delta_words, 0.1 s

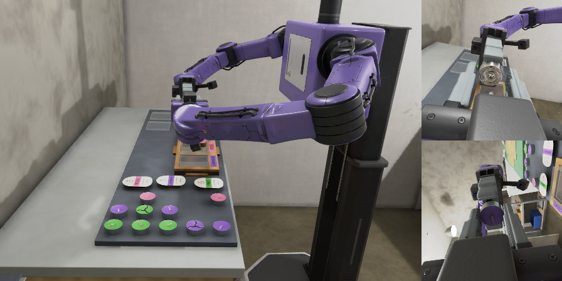R -57 268 1035, 9 0 -100, 0 100 0, 35. L -52 266 1007, -9 0 100, 100 0 9, 46. Base. Camera 454, 2 36 93, 100 -4 0

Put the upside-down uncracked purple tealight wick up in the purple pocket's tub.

R away 2 tipaway 1 ccw 1 close 3 L near 2 B500500500
